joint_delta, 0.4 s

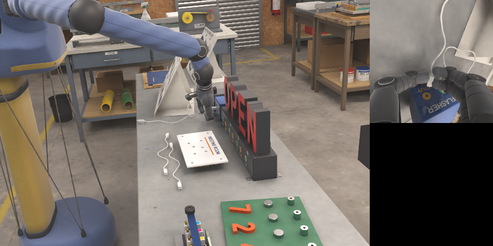R joints 85 58 -110 81 -49 26 22, 815 -434 37, 7 50 -86, -12 86 49, 4, tips 0 -15 158, 15 11 159, -15 12 160. Torso joints 851. Base. Camera 569 -2105 673, 8 93 -37, 99 -12 -8

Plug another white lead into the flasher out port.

R500491499484497509491496t500516490i500488494m500485492 B500500500
